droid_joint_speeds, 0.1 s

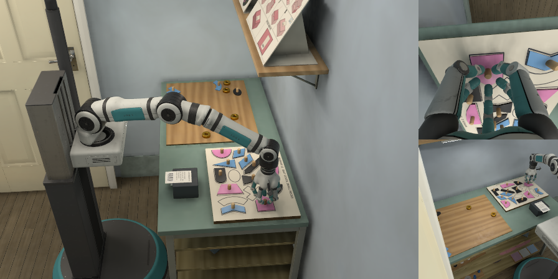R joints 18 69 46 0 65 -140, 754 -225 59, 0 0 -100, -53 85 0, 33, tips 0 -24 146, 23 -8 147, 14 20 146, -14 20 147, -24 -8 147. Torso joints 673. Base. Camera 432 -1518 1353, 5 80 -60, 100 -7 -1

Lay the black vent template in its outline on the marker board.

[-0.05, -0.18, 0.16, 0.00, 0.03, 0.10, 0.79, 0.000, 0.000, 0.000, 0.000, 0.000, 0.000, 0.000, 0.000, 0.000, 0.000, 0.000, 0.000, 0.000, 0.000, 0.000, 0.000, 0.000, 0.000, 0.00]
